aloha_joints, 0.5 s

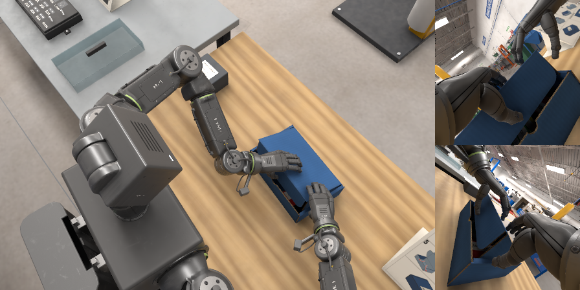R joints 58 61 -92 111 -64 4 126, 468 -115 935, 25 40 -88, 46 75 47, 61, tips 13 2 104, 17 75 106, 3 76 105, -10 77 102, -23 78 91. L joints 73 29 -119 117 -17 -66 107, 467 -9 927, 45 -22 -87, -78 37 -50, 62, tips 13 -2 104, 17 -77 105, 3 -76 105, -11 -77 102, -23 -78 91. Torso joints 801. Base. Camera 89 -294 2034, 21 39 -90, 84 -54 -4
[1.271, 0.513, -2.075, 2.049, -0.300, -1.160, 1.873, 0.77, 0.013, -0.002, 0.104, 0.017, -0.077, 0.105, 0.003, -0.076, 0.105, -0.011, -0.077, 0.102, -0.023, -0.078, 0.091, 1.011, 1.072, -1.611, 1.931, -1.119, 0.076, 2.195, 0.76, 0.013, 0.002, 0.104, 0.017, 0.075, 0.106, 0.003, 0.076, 0.105, -0.010, 0.077, 0.102, -0.023, 0.078, 0.091, 0.801, 0.000, 0.000, 0.000]

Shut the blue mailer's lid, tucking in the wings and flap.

[1.239, 0.506, -2.080, 2.033, -0.334, -1.167, 1.882, 0.74, 0.012, -0.003, 0.104, 0.018, -0.076, 0.106, 0.003, -0.076, 0.105, -0.011, -0.077, 0.102, -0.023, -0.078, 0.091, 0.955, 1.069, -1.574, 1.925, -1.113, 0.076, 2.159, 0.76, 0.013, 0.003, 0.104, 0.018, 0.076, 0.105, 0.003, 0.077, 0.105, -0.010, 0.077, 0.102, -0.023, 0.078, 0.091, 0.801, 0.000, 0.000, 0.000]
